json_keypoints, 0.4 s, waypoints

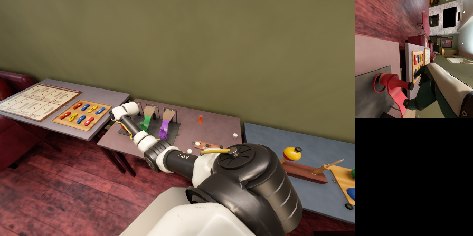R 716 -182 165, 56 -35 -75, 50 86 -3, 45, tips 15 6 124, 15 87 126, 6 44 74, -10 41 65, -21 39 60. Base. Head -44 46. Camera 52 -58 758, 49 -48 -73, -69 -72 0
{"arm": {"points": [648.0, -139.1, 254.4, 699.4, -209.5, 165.8, 731.9, -153.6, 163.9], "thumb": [15.4, 5.9, 124.4], "index": [14.8, 87.4, 125.6], "middle": [6.0, 43.7, 74.1], "ring": [-10.0, 40.6, 65.4], "little": [-21.3, 38.8, 59.8]}, "base": [0.0, 0.0, 0.000], "head": [-0.767, 0.808]}

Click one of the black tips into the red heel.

{"arm": {"points": [651.7, -153.8, 248.0, 704.1, -222.9, 158.9, 736.8, -166.7, 158.3], "thumb": [15.4, 5.8, 124.6], "index": [15.0, 88.1, 125.7], "middle": [6.5, 43.8, 73.5], "ring": [-10.1, 40.4, 65.8], "little": [-21.0, 38.9, 59.9]}, "base": [0.0, -0.1, 0.000], "head": [-0.765, 0.808]}
